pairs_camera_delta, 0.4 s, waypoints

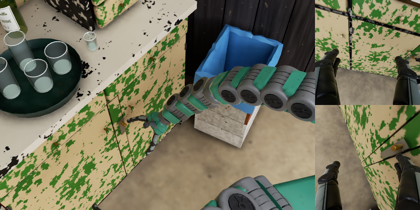R -71 124 1502, -64 49 60, -46 -86 21, 126, tips 0 -75 146, 12 74 147, -12 74 147. L -233 371 1116, -68 -27 69, 59 -76 28, 126, tips 0 75 145, 12 -74 147, -12 -74 147. Camera 1854, -5 -57 -82

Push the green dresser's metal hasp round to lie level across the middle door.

R: position x=-28 y=+24 z=-13 rotation rx=+0.2 ry=-0.4 rz=+0.4 thumb thumb_x=+0 thumb_y=+0 thumb_z=+0 index index_x=+0 index_y=+0 index_z=+0 middle middle_x=+0 middle_y=+0 middle_z=+0 | L: position x=+0 y=+0 z=+0
